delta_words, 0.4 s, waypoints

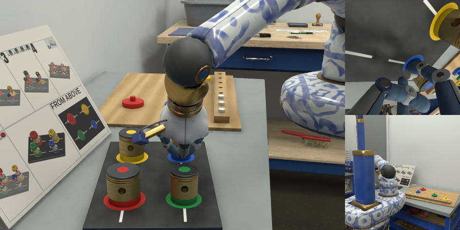R 20 351 752, -1 85 53, -3 -53 85, 27, tips 0 29 102, 15 10 147, -14 9 148. Base. Camera 399, 0 34 94, 100 0 0

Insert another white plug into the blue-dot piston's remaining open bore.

R down 1 away 7 tipaway 2 close 15t500500500i495500498m505500498 B500500500
